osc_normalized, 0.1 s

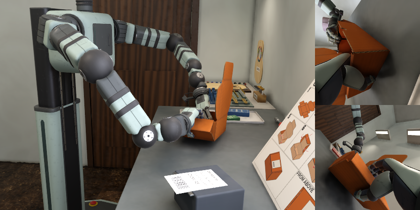R 524 -115 74, 18 72 -67, 4 68 73, 48, tips 10 7 104, 17 68 105, 3 67 105, -10 72 102. L 539 97 20, 48 1 -87, -3 100 -1, 4, tips 12 -31 102, 19 -46 103, 4 -47 103, -10 -48 101. Base. Camera 737 -1058 390, -33 91 -25, 94 34 1

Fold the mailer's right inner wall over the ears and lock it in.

[0.001, 0.008, 0.002, 0.000, 0.000, 0.000, -0.13, 0.000, 0.000, 0.000, 0.000, 0.000, 0.000, 0.000, 0.000, 0.000, 0.000, 0.000, 0.000, 0.000, 0.000, 0.000, 0.000, 0.000, 0.000, 0.99, 0.000, 0.000, 0.000, 0.000, 0.000, 0.000, 0.000, 0.000, 0.000, 0.000, 0.000, 0.000, 0.000, 0.000, 0.000]
